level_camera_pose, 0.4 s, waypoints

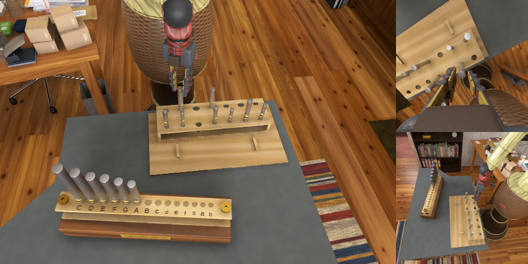R -45 692 688, 0 100 0, -94 0 33, 31. Camera 860, 2 81 59, 100 -2 0
R489673422500600500406500533031

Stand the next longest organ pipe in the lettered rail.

R489674422500600500406500533000
